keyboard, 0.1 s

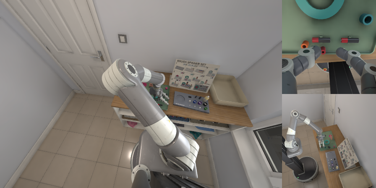R 133 771 463, 5 100 -1, 96 -5 -26, 28, tips 0 -27 176, 30 122 159, 0 24 178, -30 122 159. Base. Camera 1724, 0 83 56, 100 0 0

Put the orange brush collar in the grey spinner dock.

> a16 f5 e5
